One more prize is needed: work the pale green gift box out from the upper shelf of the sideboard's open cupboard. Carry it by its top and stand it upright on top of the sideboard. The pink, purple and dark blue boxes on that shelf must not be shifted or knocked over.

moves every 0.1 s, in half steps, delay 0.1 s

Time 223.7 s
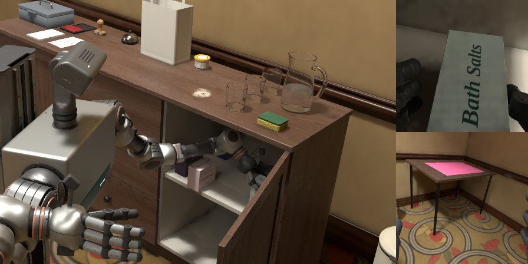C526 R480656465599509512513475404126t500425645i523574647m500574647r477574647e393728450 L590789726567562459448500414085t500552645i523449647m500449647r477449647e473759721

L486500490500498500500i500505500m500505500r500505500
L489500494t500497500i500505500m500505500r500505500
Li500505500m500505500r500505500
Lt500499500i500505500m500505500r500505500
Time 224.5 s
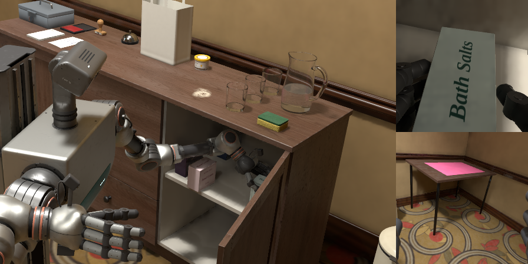C526 R480656465599509512513475404126t500425645i523574647m500574647r477574647e393728450 L588789725568562460449500414067t500545645i523461646m500461646r477460647e470760721

Lt500495500i500505500m500505500r500499500
Lt500495500i500505500m500505500r500499500
Lt500495500i500505500m500501500r500498500
Lt500495500i500505500m500499500
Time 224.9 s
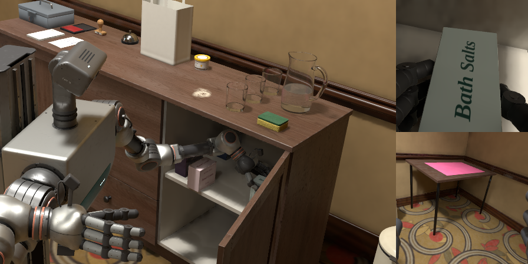C526 R480656465599509512513475404126t500425645i523574647m500574647r477574647e393728450 L588789725568562460449500414058t500540645i523466647m500464647r477461647e470760721

L500498500t500498500i500501500m500502500r500501500
L500488500t500493499i500504499m500505499r500504499
L500478500t500488498i500507499m500507499r500507499
L500474500t500487498m500507499r500507500
L500476500t500486498i500509499m500509499r500507500
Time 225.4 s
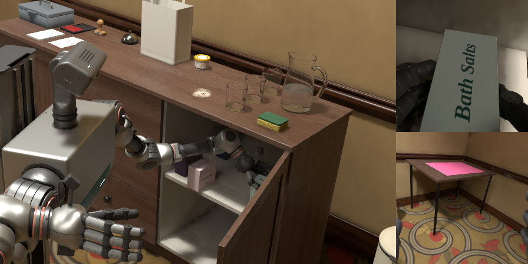C526 R480656465599509512513475404126t500425645i523574647m500574647r477574647e393728450 L588786725567562460449500414056t500538645i523466647m500465646r477463646e470759722

L500484500
hold
hold
hold
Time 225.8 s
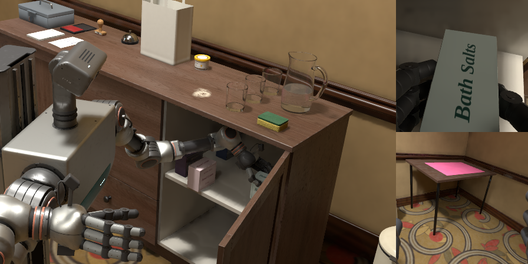C526 R480656465599509512513475404126t500425645i523574647m500574647r477574647e393728450 L588784725567562460449500414055t500538645i523467647m500466647r477464646e470758723

L475496494500496500500e472512500
L448494487500492500500e437522501
L422492479500488500500e409526503
L405490471500486500500e393526499
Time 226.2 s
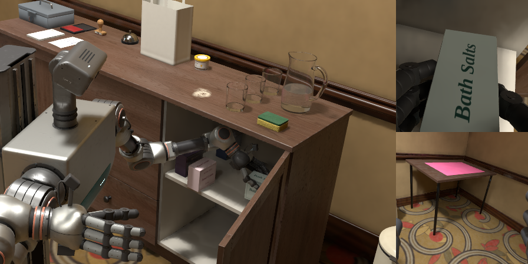C526 R480656465599509512513475404126t500425645i523574647m500574647r477574647e393728450 L577783722570562464454500411055t500538645i523467647m500466647r477464646e458762723

L399484470500486500500e388522494
L398478468498488500500e391516488
L400472466498488498500
L404466466500488500500
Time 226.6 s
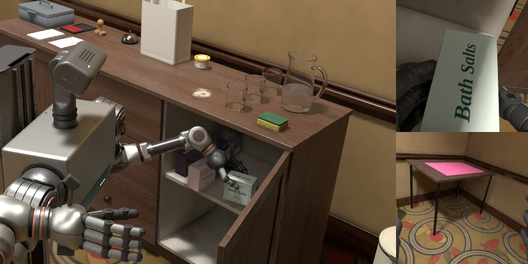C526 R480656465599509512513475404126t500425645i523574647m500574647r477574647e393728450 L555778715574562472464501407055t500538645i523467647m500466647r477464646e433766720

L409456469500488500500
L411446471498490500500e422496481
L417436474498492500500e435492485
L424428481498494500500e449484497
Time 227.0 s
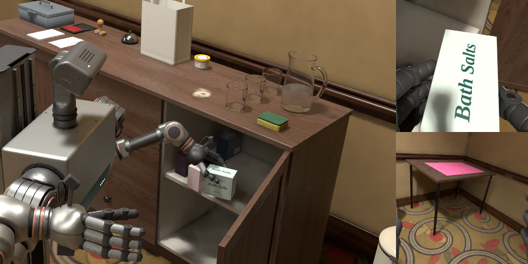C526 R480656465599509512513475404126t500425645i523574647m500574647r477574647e393728450 L535767709576562479473501404055t500538645i523467647m500466647r477464646e415765717

L433418487498496502500e465478511
L443410494
L451404499
L456402504
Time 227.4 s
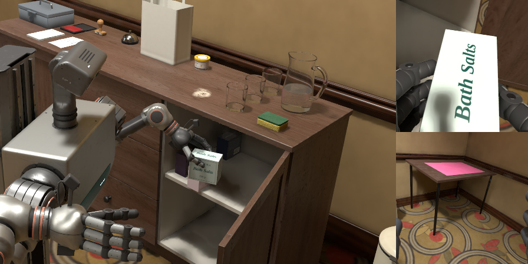C526 R480656465599509512513475404126t500425645i523574647m500574647r477574647e393728450 L522747707576562481475500403055t500538645i523467647m500466647r477464646e409758721

L461400510
L464398513
L464396515
L464396519500500500500
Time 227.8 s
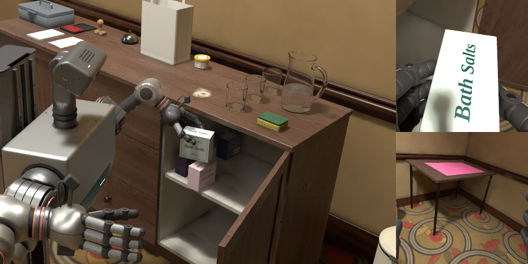C526 R480656465599509512513475404126t500425645i523574647m500574647r477574647e393728450 L513725710576562480475500403055t500538645i523467647m500466647r477464646e413749731

L465398523500498498500
L466400527500496498500
L467402535500494498500
L468406543500492498500
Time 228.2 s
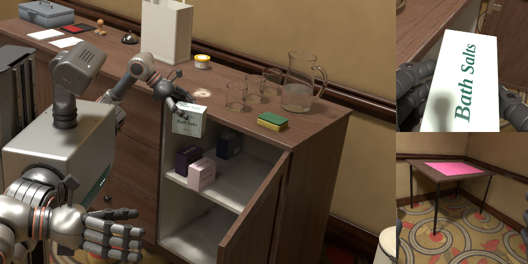C526 R480656465599509512513475404126t500425645i523574647m500574647r477574647e393728450 L505703716577562483478501402055t500538645i523467647m500466647r477464646e419738741

L468418557500488498500
L472432571500484498500e501462520
L476454586497478496500e469468507
L480474598499474496500e461482498
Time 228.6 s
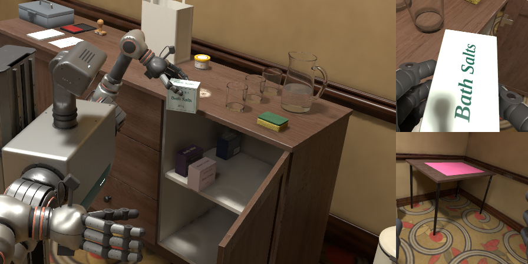C526 R480656465599509512513475404126t500425645i523574647m500574647r477574647e393728450 L498689731579561492490500400055t500538645i523467647m500466647r477464646e418729745

L483488606500472498500e473494494
L487496607500470500500
L487500607500470500500
L485498607500468500500
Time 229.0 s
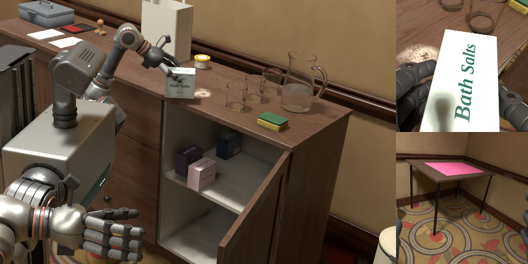C526 R480656465599509512513475404126t500425645i523574647m500574647r477574647e393728450 L495688754579561509511500401055t500538645i523467647m500466647r477464646e413727744

L483492608500468500500
L485490605500468502500e507486509
L488492601500470502500e512486510
L495496592500472502500e507482509
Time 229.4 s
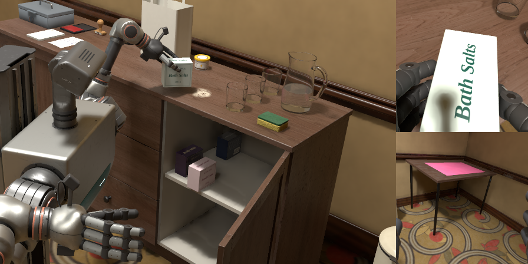C526 R480656465599509512513475404126t500425645i523574647m500574647r477574647e393728450 L492687777574562526534500406055t500538645i523467647m500466647r477464646e414724746

L502502568500480502500
L506506544500488502500
L507506521
hold
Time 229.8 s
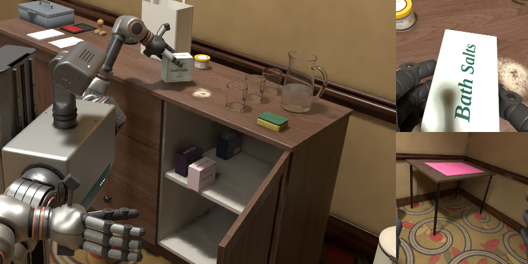C526 R480656465599509512513475404126t500425645i523574647m500574647r477574647e393728450 L493688788570563533543500410055t500538645i523467647m500466647r477464646e414722747

hold
hold
L498512500502498498500
L498524500
L498524498
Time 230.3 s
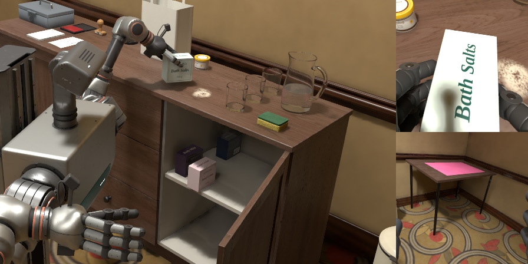C526 R480656465599509512513475404126t500425645i523574647m500574647r477574647e393728450 L492690788570562534544500410055t500538645i523467647m500466647r477464646e413724745

L500518498
L500514498
L498512500
hold
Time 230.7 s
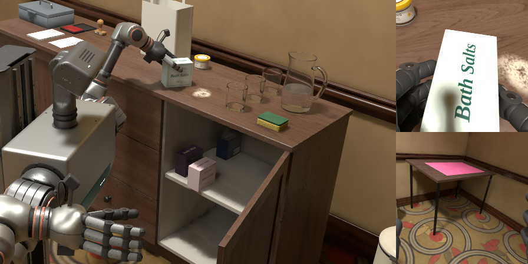C526 R480656465599509512513475404126t500425645i523574647m500574647r477574647e393728450 L492694788570562534544500410055t500538645i523467647m500466647r477464646e412727744

L500502500
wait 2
Lt500493499i500504499m500504499r500503499
Lt500499500i500501500m500501500r500500501
Lt500501500i500499500m500499500r500499500
Lt500502500i500499500m500499500r500498500
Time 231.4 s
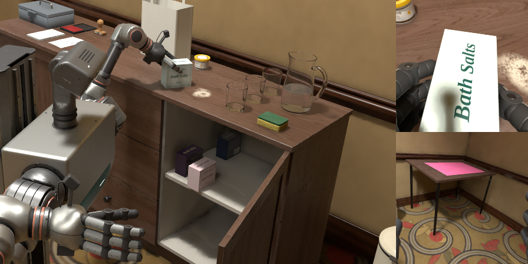C526 R480656465599509512513475404126t500425645i523574647m500574647r477574647e393728450 L492694788571562534544500410057t500539645i523466647m500464647r477463647e412727744

Lt500502500i500498500m500498500r500498500
Lt500503500i500498500m500497500r500497500
Lt500508500i500489500m500490500r500492500
Lt500513500i500484500m500486500r500487500
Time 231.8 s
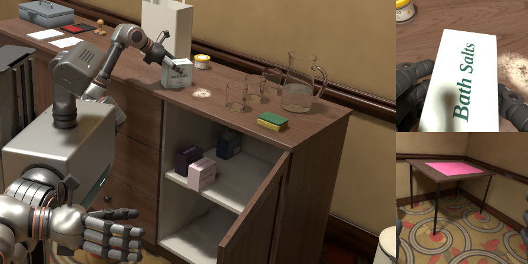C526 R480656465599509512513475404126t500425645i523574647m500574647r477574647e393728450 L492695788570562534544500410064t500542645i523462647m500461647r477459647e412727744

Lt500517500i500481500m500483500r500483500
Lt500517500i500484500m500484500r500485500
Lt500511500
hold
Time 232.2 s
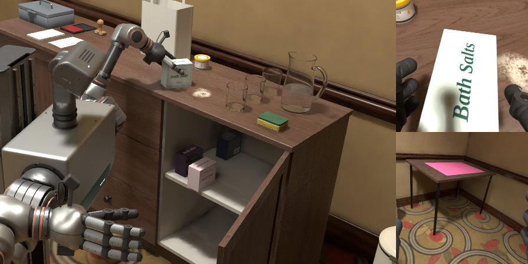C526 R480656465599509512513475404126t500425645i523574647m500574647r477574647e393728450 L492695788570562534544500410100t500560645i523442647m500442647r477442647e412727744

hold
hold
hold
hold
hold
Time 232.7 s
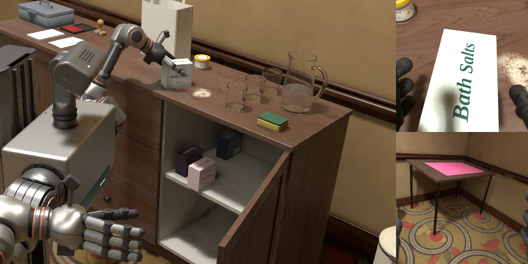C526 R480656465599509512513475404126t500425645i523574647m500574647r477574647e393728450 L492695788570562534544500410104t500561645i523440647m500440647r477441647e411727744

L500498500
hold
L500498500
L491492495502500498500
L476480487
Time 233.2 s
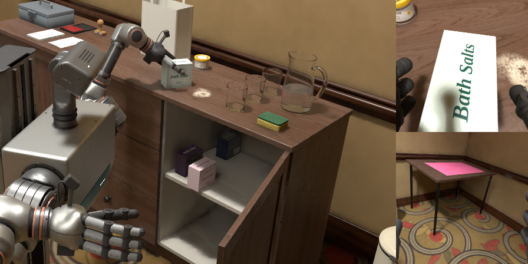C526 R480656465599509512513475404126t500425645i523574647m500574647r477574647e393728450 L492694788571561535544500410104t500561645i523440647m500440647r477441647e411727744

L456468478503500493500
L439460470505500491500
L428458466504500489500
L426460464504500487500
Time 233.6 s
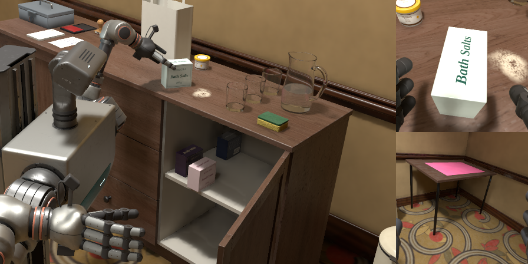C526 R480656465599509512513475404126t500425645i523574647m500574647r477574647e393728450 L479685782574556537544500410104t500561645i523440647m500440647r477441647e407728741

L430464466506500487500e484516486
L435466469506500487500e482512486
L446474474504502489500e461502479
L461480481503502492500e461498479
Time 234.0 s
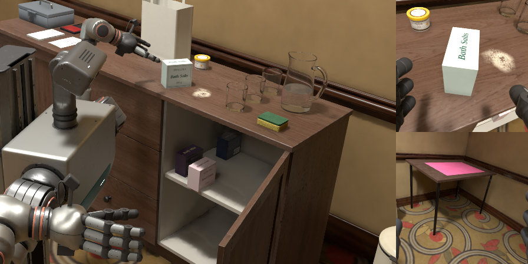C526 R480656465599509512513475404126t500425645i523574647m500574647r477574647e393728450 L465678775579547539544500410104t500561645i523440647m500440647r477441647e400730738

L476488489503500495500
L491496495502500498500
hold
hold
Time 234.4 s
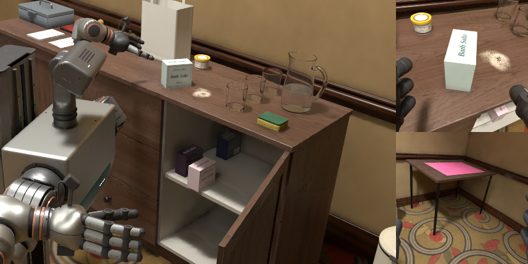C526 R480656465599509512513475404126t500425645i523574647m500574647r477574647e393728450 L462676773581544540544500410104t500561645i523440647m500440647r477441647e398730736

hold
hold
hold
hold
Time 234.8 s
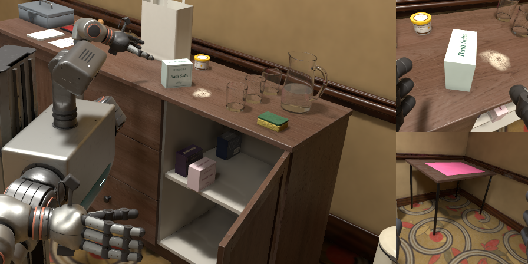C526 R480656465599509512513475404126t500425645i523574647m500574647r477574647e393728450 L462676773581544539544500410104t500561645i523440647m500440647r477441647e398730736

hold
hold
hold
hold
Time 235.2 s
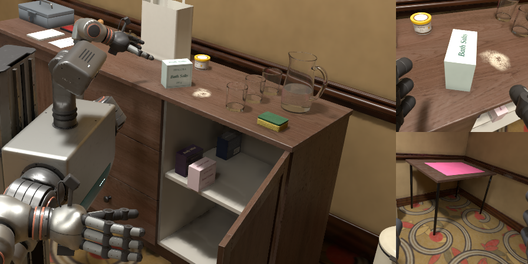C526 R480656465599509512513475404126t500425645i523574647m500574647r477574647e393728450 L462676773581544539544500410104t500561645i523440647m500440647r477441647e398730736

done
